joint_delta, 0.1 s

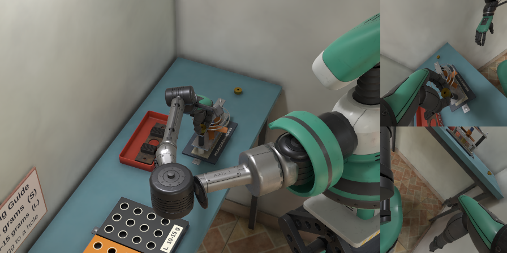R joints -41 43 3 136 43 -45 -24, 262 -200 693, 0 0 -100, 70 71 0, 96, tips 15 -12 123, 21 106 124, 4 106 125, -12 107 122, -28 104 102. L joints 99 80 -93 122 102 -53 -24, 435 206 918, 0 0 -100, -48 88 0, 18, tips 15 -30 124, 24 -63 126, 6 -62 125, -10 -42 56, -22 -42 51. Torso joints 217. Base. Camera -554 938 2123, 59 -41 -70, -57 -82 0

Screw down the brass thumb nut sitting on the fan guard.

R502500498498499500500500t500500500m500500500r500500500l500500500 L482431518391660383175485t501483495i498511497m500507497r500498499l501501500 B500500500
